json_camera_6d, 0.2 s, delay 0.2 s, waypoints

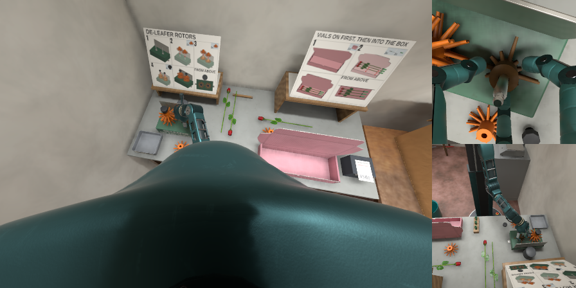R -187 -156 876, -11 9 99, 90 43 6, 50, tips 0 -33 152, 29 17 153, -29 17 152. Base. Camera 863, 0 -38 -93
{"arm": {"position": [-0.187, -0.156, 0.876], "rotation": [0.416, -0.901, 0.127, 0.903, 0.426, 0.064], "gripper": 0.050, "thumb": [0.000, -0.033, 0.152], "index": [0.029, 0.017, 0.153], "middle": [-0.029, 0.017, 0.152]}, "base": [0.000, 0.000, 0.000]}

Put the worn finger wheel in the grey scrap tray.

{"arm": {"position": [-0.187, -0.155, 0.879], "rotation": [0.413, -0.902, 0.125, 0.903, 0.423, 0.066], "gripper": 0.044, "thumb": [0.000, -0.029, 0.152], "index": [0.024, 0.014, 0.152], "middle": [-0.025, 0.015, 0.152]}, "base": [0.000, 0.000, 0.000]}
